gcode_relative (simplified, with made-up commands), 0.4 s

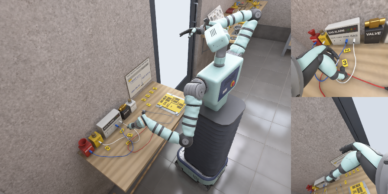R 307 -51 591, 23 95 -23, 95 -27 -16, 81, tips 13 -10 103, 18 89 104, 3 90 105. L 300 537 107, 26 -31 -91, -66 -75 7, 17, tips 14 -19 90, 14 -60 91, 5 -36 62. Base. Camera -458 971 1186, 59 -45 -67, -68 -72 -11

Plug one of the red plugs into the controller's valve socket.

T1 G91 G1 X0.1 Y-1.0 Z-0.1
T2 G91 G1 X-6.6 Y-47.0 Z-2.9 A0.9 B-1.3 C-16.0 S17.3
